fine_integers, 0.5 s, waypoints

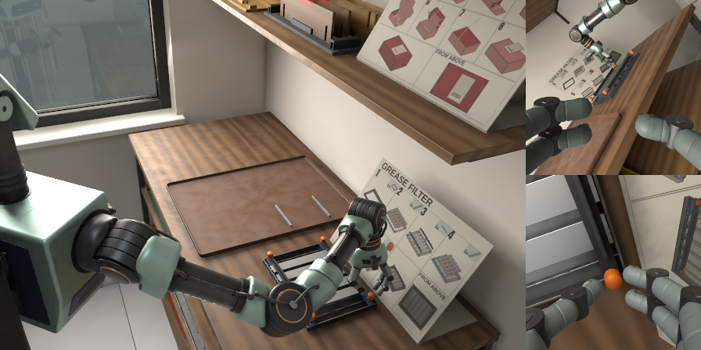R 455 -665 61, 2 -17 -98, 50 -85 16, 18, tips 0 -18 145, 12 16 146, -12 18 146. L 354 46 113, 5 -100 -1, -63 -2 -78, 33, tips 0 26 129, 12 -24 130, -12 -24 130. Base. Camera -498 -715 974, 79 29 -53, 36 -93 2
45488,-66505,6124,28647,7742,-436,1765,0,-1770,14493,1151,1640,14634,-1151,1770,14628,35437,4639,11323,7056,-18450,18523,3258,0,2560,12915,1151,-2408,13046,-1151,-2408,13041,0,0,0

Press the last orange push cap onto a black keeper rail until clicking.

46596,-68249,6837,28621,7731,-436,1835,0,-1821,14490,1151,1771,14649,-1151,1688,14624,35435,4644,11293,7056,-18441,18526,3277,0,2569,12903,1152,-2424,13046,-1151,-2424,13040,17,8,-4
